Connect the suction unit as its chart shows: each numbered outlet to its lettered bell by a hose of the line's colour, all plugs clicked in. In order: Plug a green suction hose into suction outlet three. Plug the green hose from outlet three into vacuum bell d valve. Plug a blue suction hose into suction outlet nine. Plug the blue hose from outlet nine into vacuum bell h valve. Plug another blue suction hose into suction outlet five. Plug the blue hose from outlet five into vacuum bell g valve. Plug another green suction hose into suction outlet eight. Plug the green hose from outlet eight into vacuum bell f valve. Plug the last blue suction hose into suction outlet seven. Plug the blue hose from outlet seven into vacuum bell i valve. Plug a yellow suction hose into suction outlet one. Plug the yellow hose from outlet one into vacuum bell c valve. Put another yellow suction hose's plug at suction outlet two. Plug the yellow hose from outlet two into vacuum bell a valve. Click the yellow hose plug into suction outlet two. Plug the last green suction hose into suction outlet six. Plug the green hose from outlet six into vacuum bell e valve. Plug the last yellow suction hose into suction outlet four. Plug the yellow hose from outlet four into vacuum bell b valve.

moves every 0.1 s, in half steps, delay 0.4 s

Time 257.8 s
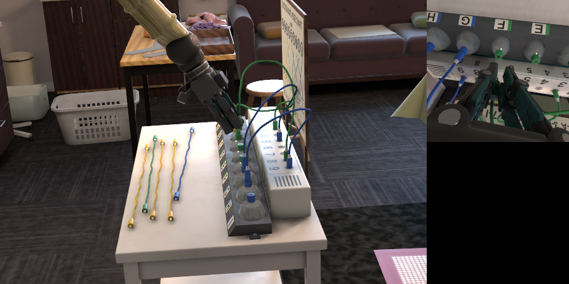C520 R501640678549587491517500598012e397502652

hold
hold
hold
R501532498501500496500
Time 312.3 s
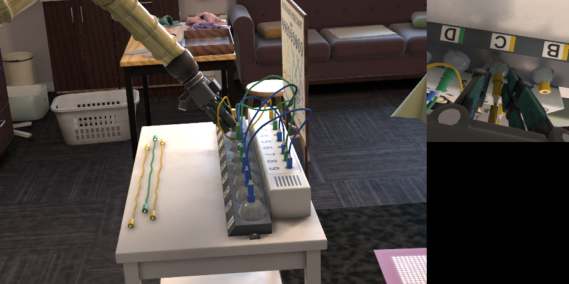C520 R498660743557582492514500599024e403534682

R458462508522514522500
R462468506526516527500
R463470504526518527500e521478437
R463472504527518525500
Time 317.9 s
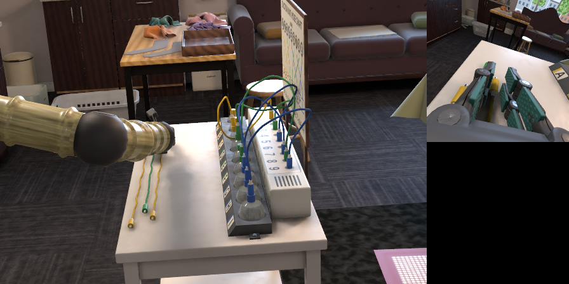C520 R448671755494531595600500506020e432615588

R497508501499500502493
R497508501499500502493
R497508501497500501494
hold
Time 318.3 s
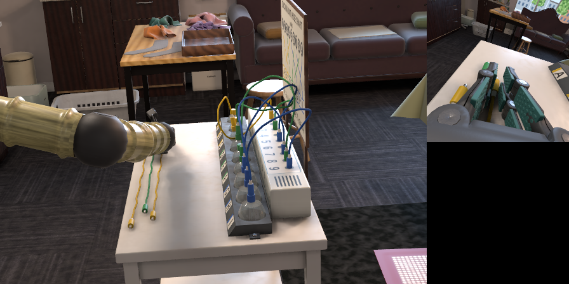C520 R448671755494531595600500506013e432615588

hold
hold
hold
R501478496496494495500
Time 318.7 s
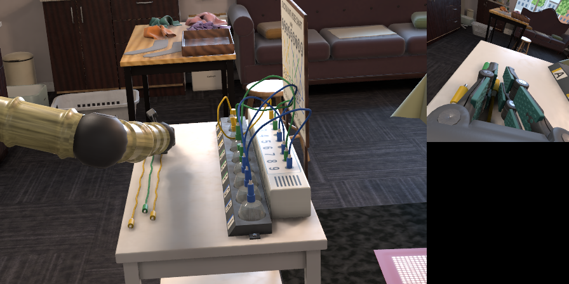C520 R448671755495531595600500506012e432615588

R503448492494490491500
R506430492489484483500
R503432492487478477500e515388517
R504436493483474474500e509394518
R506440492483474474500
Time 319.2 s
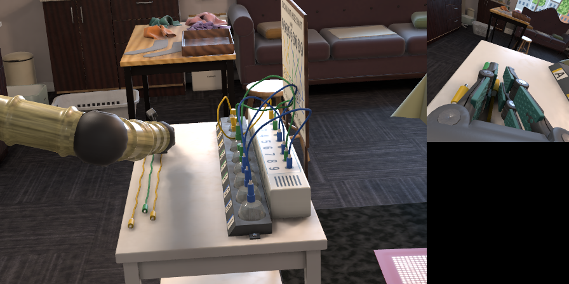C520 R448670755494532594600499507012e433613587

R507440490483474474500
R505440489485474476500
R504442486483474474500
R507444483484474473500
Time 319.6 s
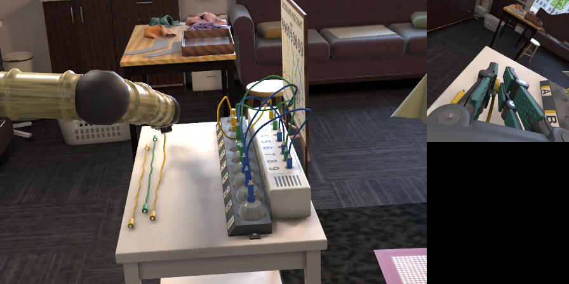C520 R449656753486542590596485522012e436591589

R509442479484474473500
R510446478485474476500
R513448477485474476500
R512450474484474473500
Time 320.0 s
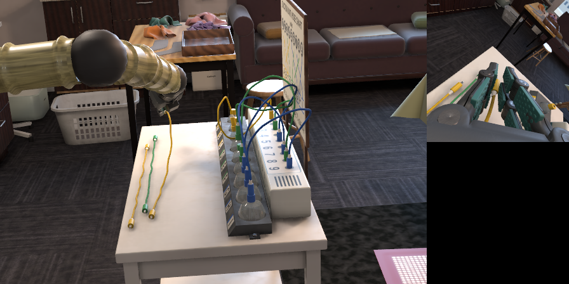C520 R450644750479555581586471542012e435571593

R512452472484474473500e483446503
R514454468484474473500
R516458465483476474500
R519458464485476476500
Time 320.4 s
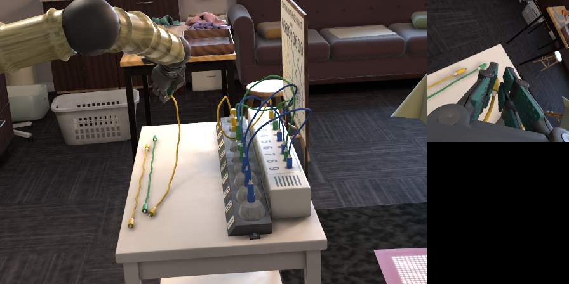C520 R453632745476567570569461561012e433556594

R517462463486474474500
R519464460484474473500e484462494
R519468457483474474500
R521470458483474474500
